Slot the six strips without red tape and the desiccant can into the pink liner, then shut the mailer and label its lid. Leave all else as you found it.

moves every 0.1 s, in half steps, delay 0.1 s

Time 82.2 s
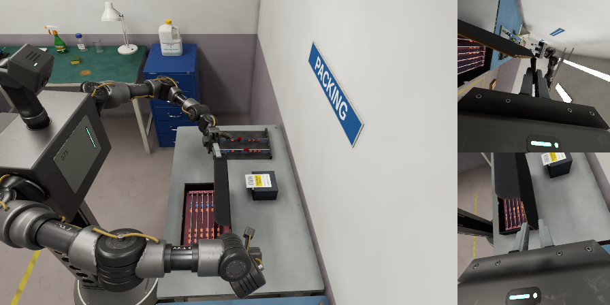C546 R506711349495571571600502505020e442650311 L490708439524501403508400501007e422695546

L504522501503500460500
L504522501505500461500
L506522502505500461500
L506520502503500460500
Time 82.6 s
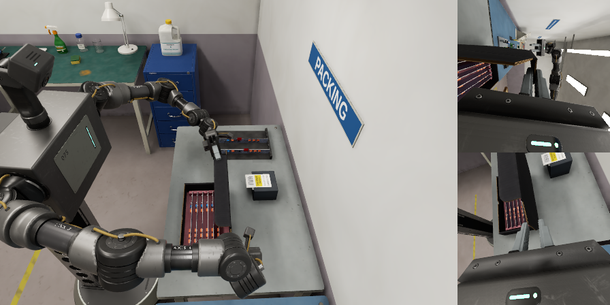C546 R506711349495571570600503505020e442650311 L491710439524495403479402500006e422697544

L506518502503500460500
L507520503503498460500
L510520502503498460500
L510518502503500460500
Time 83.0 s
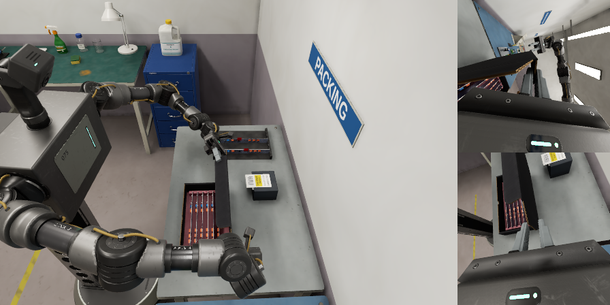C546 R506711349495571571600503505020e442650311 L492713439522489403449414498006e423701542

L510518502505500461500
L510518502503500465500
L508516501502500473500
L506512502503500482500
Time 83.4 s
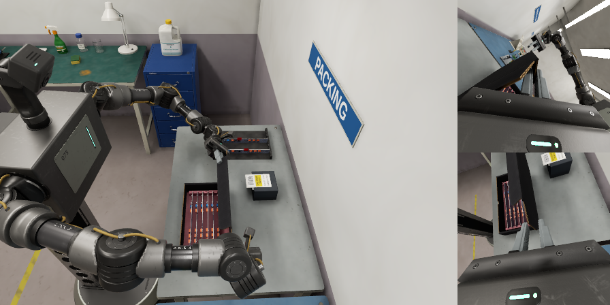C546 R506711349495571571600503505020e442650311 L493715439518484403428431497006e425702539

L504508501501500496500
L502506501501500513500
L499502502500500528500
L499500502500500528500
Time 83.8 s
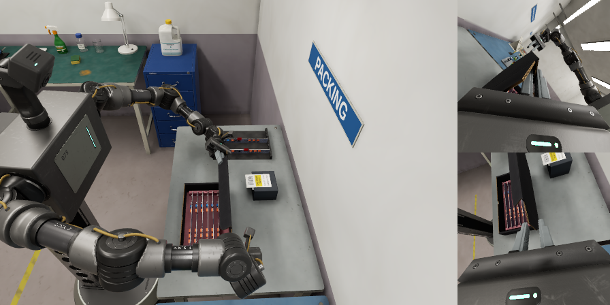C546 R506711349495571570600503505020e442650311 L494715439518484403427432497006e425702539

hold
hold
hold
L502500501500500500500
